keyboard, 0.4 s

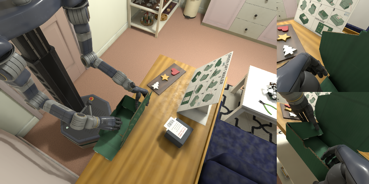R -120 915 369, 18 94 29, 98 -18 -4, 58, tips 16 10 125, 21 83 125, 4 84 125, -13 78 122, -28 87 109. L 71 877 471, 24 74 -62, -87 -13 -48, 55, tips 17 11 123, 21 -57 126, 4 -60 125, -13 -76 121, -28 -89 109. Base. Camera 933, 3 84 54, 100 -3 0

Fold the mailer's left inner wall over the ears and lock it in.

R> thumb -1 0 -1 ring 1 5 0 L> f1 x5
